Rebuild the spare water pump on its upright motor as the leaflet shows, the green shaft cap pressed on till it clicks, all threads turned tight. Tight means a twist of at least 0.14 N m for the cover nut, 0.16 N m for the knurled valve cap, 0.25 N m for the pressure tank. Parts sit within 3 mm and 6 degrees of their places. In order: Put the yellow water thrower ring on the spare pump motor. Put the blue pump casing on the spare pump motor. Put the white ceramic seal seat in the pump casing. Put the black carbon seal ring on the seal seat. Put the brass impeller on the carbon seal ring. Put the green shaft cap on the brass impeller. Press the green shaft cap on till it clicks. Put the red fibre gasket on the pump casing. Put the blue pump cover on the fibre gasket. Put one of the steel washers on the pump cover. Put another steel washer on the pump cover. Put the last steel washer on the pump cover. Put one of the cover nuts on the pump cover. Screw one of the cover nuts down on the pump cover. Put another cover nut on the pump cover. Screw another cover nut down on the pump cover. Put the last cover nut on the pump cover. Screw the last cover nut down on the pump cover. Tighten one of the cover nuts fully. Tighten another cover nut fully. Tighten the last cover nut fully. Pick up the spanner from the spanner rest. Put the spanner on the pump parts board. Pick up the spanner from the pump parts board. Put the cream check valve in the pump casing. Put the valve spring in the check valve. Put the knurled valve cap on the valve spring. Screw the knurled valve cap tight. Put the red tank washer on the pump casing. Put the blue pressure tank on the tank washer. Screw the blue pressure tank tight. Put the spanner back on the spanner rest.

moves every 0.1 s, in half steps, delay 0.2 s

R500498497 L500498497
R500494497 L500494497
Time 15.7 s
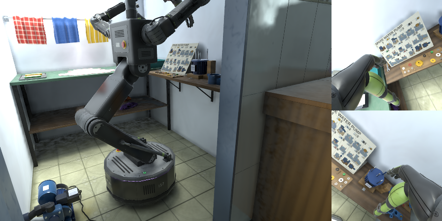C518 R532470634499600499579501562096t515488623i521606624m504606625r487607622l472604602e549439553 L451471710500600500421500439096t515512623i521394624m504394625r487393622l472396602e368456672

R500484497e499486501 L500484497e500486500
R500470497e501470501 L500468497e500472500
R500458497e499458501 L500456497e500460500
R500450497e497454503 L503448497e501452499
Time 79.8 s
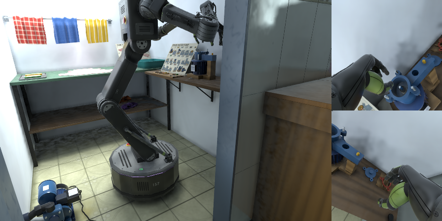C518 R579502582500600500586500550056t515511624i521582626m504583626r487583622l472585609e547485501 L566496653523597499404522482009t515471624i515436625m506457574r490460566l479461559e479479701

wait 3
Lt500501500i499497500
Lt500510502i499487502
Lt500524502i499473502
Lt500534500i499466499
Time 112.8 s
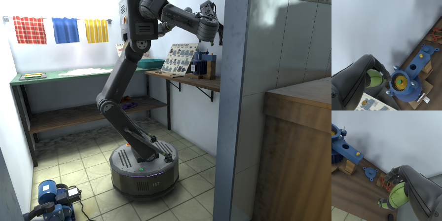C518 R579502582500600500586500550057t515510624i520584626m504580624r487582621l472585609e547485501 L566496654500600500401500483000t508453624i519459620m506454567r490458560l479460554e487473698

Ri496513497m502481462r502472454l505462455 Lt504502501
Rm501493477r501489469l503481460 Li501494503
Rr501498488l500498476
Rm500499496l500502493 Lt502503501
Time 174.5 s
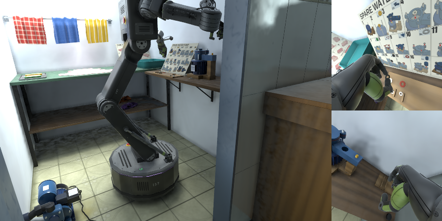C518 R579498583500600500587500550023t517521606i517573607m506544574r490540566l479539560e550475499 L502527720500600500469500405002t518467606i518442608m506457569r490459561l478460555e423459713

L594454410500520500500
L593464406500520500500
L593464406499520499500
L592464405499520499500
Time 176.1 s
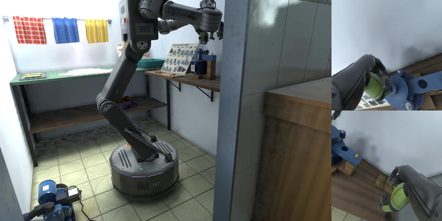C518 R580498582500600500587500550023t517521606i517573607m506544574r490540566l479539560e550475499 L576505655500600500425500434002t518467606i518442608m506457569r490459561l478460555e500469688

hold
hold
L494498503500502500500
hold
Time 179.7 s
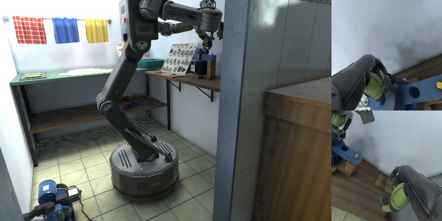C518 R580498582500600500587500550023t517521606i517573607m506544574r490540566l479539560e550475499 L580515654502600506424505436002t518467606i518442608m506457569r490459561l478460555e501472685

Lt501503500i500496500
Lt500506500i499494499
Li499493500m500500502r500500502l500500502
Lt499502500m500500504
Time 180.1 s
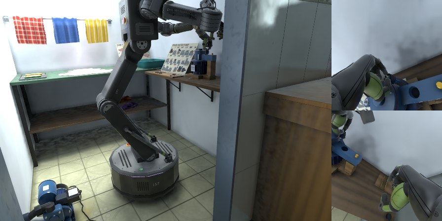C518 R580498582500600500587500550023t517521606i517573607m506544574r490540566l479539560e550475499 L580515654502600506424505436005t518469607i518440608m506457569r490459561l478460555e501472685

Lm500500504
Lm500500503r500500502l500500501
Lr500500502l500500501
Lm500499501r500500502
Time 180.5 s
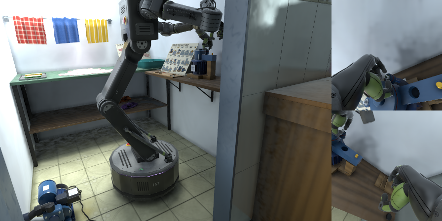C518 R580498582500600500587500550023t517521606i517573607m506544574r490540566l479539560e550475499 L580515654502600506424505436011t517472607i517434608m506457573r490459563l478460557e501472685

Lr500500502
Ll501501501
L497494503m500500501
L499476501
L494456503t500501500
L478450506
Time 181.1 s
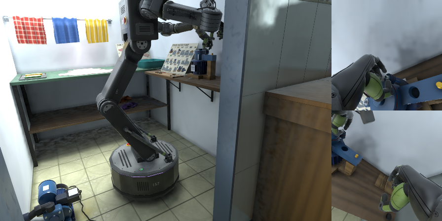C518 R580498582500600500587500550023t517521606i517573607m506544574r490540566l479539560e550475499 L580514654502600506424505436012t517472607i517434608m506456574r490459566l479461559e501472685

L455454516
L425466530
L398482543497500500500e430494566
L384512550
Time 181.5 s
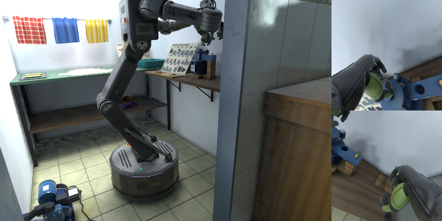C518 R580498582500600500587500550023t517521606i517573607m506544574r490540566l479539560e550475499 L574504656502600506424506436012t517473607i517434608m506457574r490459566l479461559e496469692

L381538556497500503500
L385556557
L388564555497500503500
L388574546
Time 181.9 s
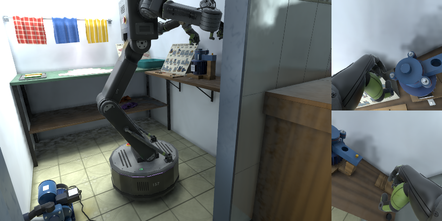C518 R579498582500600500587500550023t517521606i517573607m506544574r490540566l479539560e550475498 L550508667502600505424505436012t517473607i517434608m506457574r490459566l479461559e474471706

L390580534497498503500e385504528
L399590513e407504516
L408598493497500503500
L416600478
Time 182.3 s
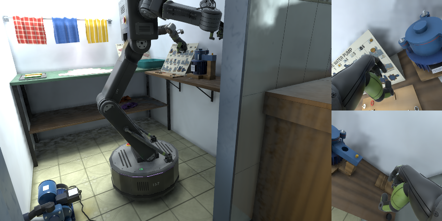C518 R579498582500600500587500550023t517521606i517573607m506544574r490540566l479539560e550475498 L527525676501600503424503435012t517473607i517434608m506457574r490459566l479461559e450473712

L428594473497500500500
L450584477
L470574487
L486562494
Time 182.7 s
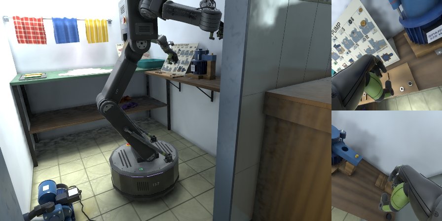C518 R579498582500600500587500550023t517521606i517573607m506544574r490540566l479539560e550475499 L511546672501600500424501435012t517473607i517434608m506457574r490459566l479461559e441479711

L495546497
L499524499
L499506499
hold
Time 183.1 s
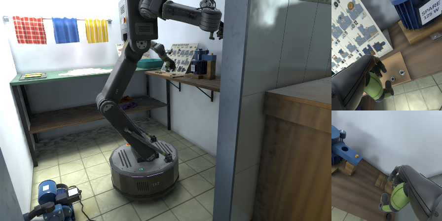C518 R579498582500600500587500550023t517521606i517573607m506544574r490540566l479539560e550475499 L508558670500600500424500435012t517473607i517434608m506457574r490459566l479461559e441484709

hold
L497510500
L497524500
L497528500500498503500e510510496
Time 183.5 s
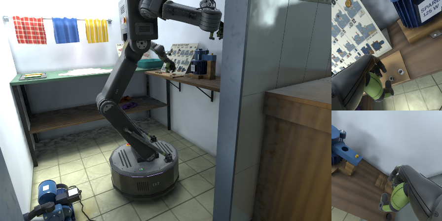C518 R579498582500600500587500550023t517521606i517573607m506544574r490540566l479539560e550475499 L508559671501600500424501435012t517473607i517434608m506457574r490459566l479461559e441484709

L499524499e511508498
L499518499500500500500
L499512499
L499506499
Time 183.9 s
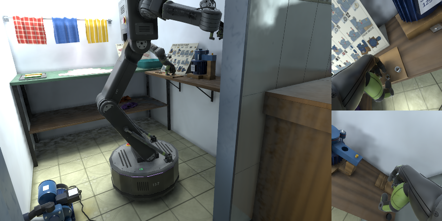C518 R579498582500600500587500550023t517521606i517573607m506544574r490540566l479539560e550475499 L508565671499600500425499434012t517473607i517434608m506457574r490459566l479461559e442487708

Li499499500
L497502500
Lt501495500i501504501
Li500504501
hold
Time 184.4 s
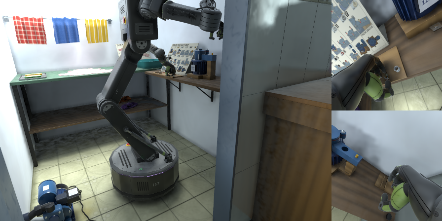C518 R579498582500600500587500550023t517521606i517573607m506544574r490540566l479539560e550475499 L508565671500600500424500434012t517473606i517434607m506456574r490459566l479461559e442487708

Li500505500
Lt500498500
Li501504501
Lt500497500i501504501
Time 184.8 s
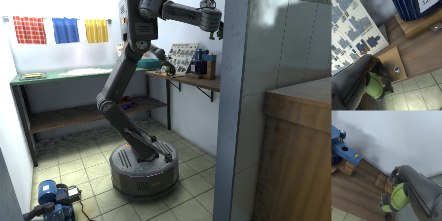C518 R579498582500600500587500550023t517521606i517573607m506544574r490540566l479539560e550475499 L508565671500600500425500434005t518468606i518439607m506456574r490459566l479461559e442487708

Lt499500500i500502500
Lt500500499i500501499m500500499r500500499
Lm500500497r500500497l500500498
Lt500498499i500502500
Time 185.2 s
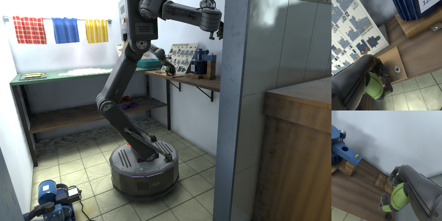C518 R579498582500600500587500550023t517521606i517573607m506544574r490540566l479539560e550475499 L508565671500600500425500434003t517467607i519441608m506456574r490459566l479461559e442487708

Lm500500497r500500497l500500498
hold
hold
L496494498
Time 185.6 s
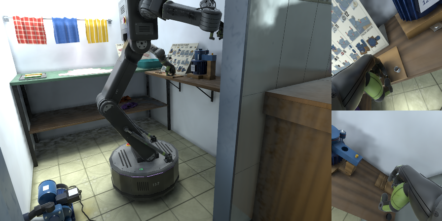C518 R579498582500600500587500550023t517521606i517573607m506544574r490540566l479539560e550475499 L508565671500600500425500434002t517467606i518442607m506456571r490459563l478461557e442487708

L496486498
L499474499
L499470499
L499480499
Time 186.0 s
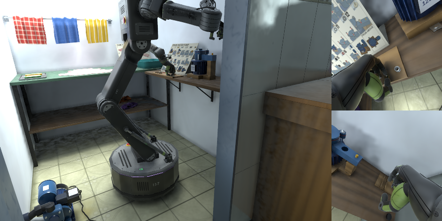C518 R579498582500600500587500550023t517521606i517573607m506544574r490540566l479539560e550475499 L508564671499600500424500434002t517466606i518442608m506456570r490459562l478461557e442486708

L499492499
hold
hold
hold
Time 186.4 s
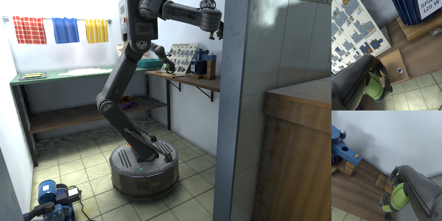C518 R579498582500600500587500550023t517521606i517573607m506544574r490540566l479539560e550475499 L508560671500600500424500434002t517466606i518442608m506456570r490459562l478461557e441485709

hold
L500498497
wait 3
L499480499
L501458501
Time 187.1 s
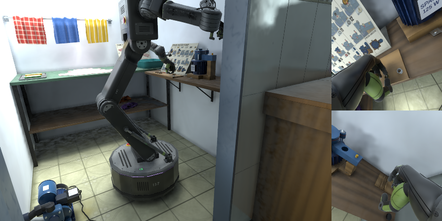C518 R579498582500600500587500550023t517521606i517573607m506544574r490540566l479539560e550475499 L508560670499600500424500434002t517466606i518442608m506456570r490459562l478461557e442485709

L512442505500496500500
L526434511500492500500
L542420516500486500500e529476509
L554406521500482500500e542474508
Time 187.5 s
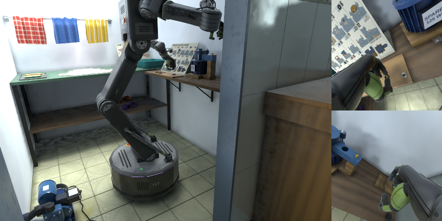C518 R579498582500600500587500550023t517521606i517573607m506544574r490540566l479539560e550475499 L511550672500600500426500432002t517466606i518442608m506456570r490460562l478461557e442481710

L563398522500482500500e551474506
L566396519500480500500e562476501
L569396511500478500500
L574398501500474500500
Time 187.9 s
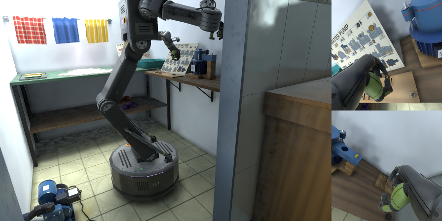C518 R579498583500600500587500550023t517521606i517573607m506544574r490540566l479539560e550475499 L524529677500600500436500423002t517466606i518442608m506456570r490460562l478461557e453476711

L576402489500472500500e606476475
L578410479500470500500e612452469
L575430473501474499500e604436466
L570456470501478499500e587438465
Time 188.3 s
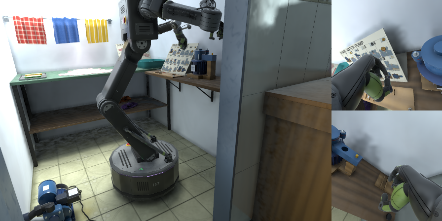C518 R579498583500600500587500550023t517521606i517573607m506544574r490540566l479539560e550475499 L540509675499600499453499412002t517466606i518442608m506456570r490459562l478461557e474469707

L564486470501486499500e573454462
L558506469501490499500e562462461
L547516474e546474467
L532514482499496499500e533482473
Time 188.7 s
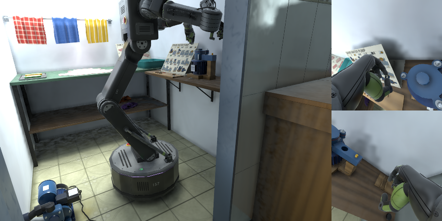C518 R579498582500600500587500550023t517521606i517573607m506544574r490540566l479539560e550475499 L555505669500600501464500407002t517466606i518442608m506456570r490459562l478461557e490458698

L515508492e516490488
Re501500499 Lt501498500i501503499m500500499r500499499l500499499
hold
hold
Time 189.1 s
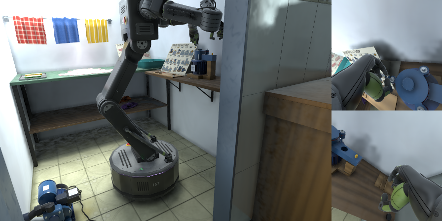C518 R579499582500600500587501550023t517521606i517573607m506544574r490540566l479539560e550476499 L559508666499600500466500406002t517467606i518442608m506456570r490459562l478460556e495456695

hold
hold
hold
hold
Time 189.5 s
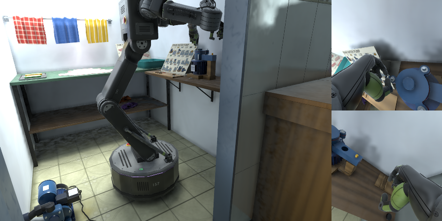C518 R580498582500600500587500550023t517521606i517573607m506544574r490540566l479539560e550475498 L560507666500600500466500406002t518467607i519442608m506456569r490459562l478460556e494455695

hold
L497506503
L496514504
L496518504
L497516503
hold
